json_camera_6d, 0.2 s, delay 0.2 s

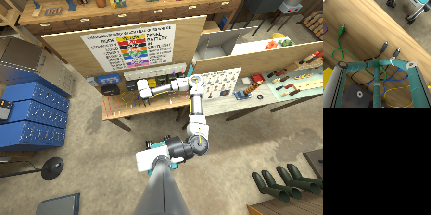R -137 -92 1072, 0 23 97, -93 35 -9, 6, tips 0 -5 197, 10 6 198, -10 5 198. Base. Camera 1048, 0 -37 -93
{"arm": {"position": [-0.137, -0.092, 1.072], "rotation": [0.360, 0.909, -0.211, -0.933, 0.350, -0.085], "gripper": 0.006, "thumb": [0.000, -0.005, 0.197], "index": [0.010, 0.006, 0.198], "middle": [-0.010, 0.005, 0.198]}, "base": [0.000, 0.000, 0.000]}

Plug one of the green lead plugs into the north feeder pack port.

{"arm": {"position": [-0.239, -0.125, 1.089], "rotation": [0.935, 0.313, 0.168, -0.341, 0.923, 0.176], "gripper": 0.010, "thumb": [0.000, 0.007, 0.192], "index": [-0.012, -0.007, 0.188], "middle": [0.012, -0.008, 0.188]}, "base": [0.000, 0.000, 0.000]}
